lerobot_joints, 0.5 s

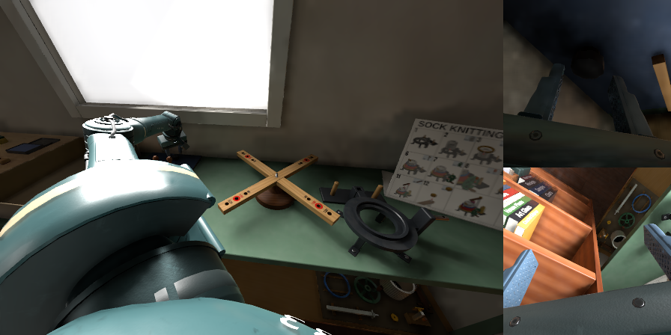R joints -24 139 53 89 -45 104 -143, 398 -257 405, 0 0 -100, 0 100 0, 110. L joints 91 95 -109 49 -100 59 -126, 218 864 52, -2 45 -89, -100 -6 0, 47. Torso joints 335. Base. Head 52 36. Camera 83 69 479, 50 64 -59, 79 -61 0
{"right_j1.pos": -24.2, "right_j2.pos": 138.9, "right_j3.pos": 52.7, "right_j4.pos": 89.1, "right_j5.pos": -45.2, "right_j6.pos": 103.8, "right_j7.pos": -142.6, "right_grip.pos": 100, "left_j1.pos": 90.5, "left_j2.pos": 95.1, "left_j3.pos": -108.7, "left_j4.pos": 48.6, "left_j5.pos": -99.8, "left_j6.pos": 58.7, "left_j7.pos": -126.2, "left_grip.pos": 42, "t1.pos": 335.3, "forward.pos": 0.0, "left.pos": 0.0, "turn_left.pos": 0.0, "pan.pos": 52.2, "tilt.pos": 36.1}

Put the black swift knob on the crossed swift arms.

{"right_j1.pos": -24.2, "right_j2.pos": 138.9, "right_j3.pos": 52.7, "right_j4.pos": 89.1, "right_j5.pos": -45.2, "right_j6.pos": 103.8, "right_j7.pos": -142.6, "right_grip.pos": 100, "left_j1.pos": 87.4, "left_j2.pos": 93.3, "left_j3.pos": -112.9, "left_j4.pos": 46.9, "left_j5.pos": -94.7, "left_j6.pos": 53.9, "left_j7.pos": -125.5, "left_grip.pos": 42, "t1.pos": 335.3, "forward.pos": 0.0, "left.pos": 0.0, "turn_left.pos": 0.0, "pan.pos": 52.2, "tilt.pos": 36.1}
